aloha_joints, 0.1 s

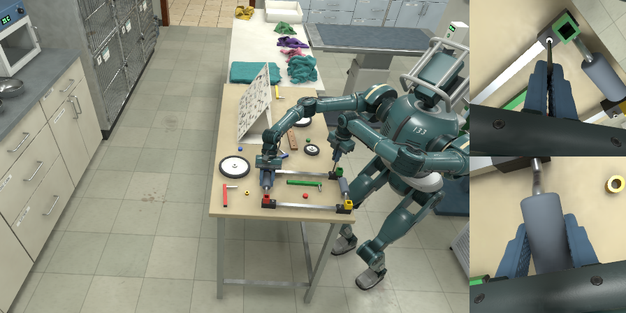R joints 79 32 -78 61 -88 69 -33, 639 -178 863, 22 36 -91, 85 -53 0, 35. L joints 104 -4 -94 94 -75 84 -78, 328 -114 944, -2 0 -100, -8 100 0, 4. Torso joints 329. Base. Camera 1251 627 1882, -37 -66 -66, -89 46 4
[1.816, -0.076, -1.639, 1.637, -1.314, 1.467, -1.367, 0.04, 1.372, 0.556, -1.366, 1.060, -1.534, 1.203, -0.574, 0.32, 0.329, 0.000, 0.000, 0.000]

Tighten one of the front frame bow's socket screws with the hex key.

[1.852, -0.061, -1.669, 1.662, -1.284, 1.423, -0.915, 0.00, 1.372, 0.556, -1.366, 1.060, -1.535, 1.203, -0.573, 0.00, 0.329, 0.000, 0.000, 0.000]
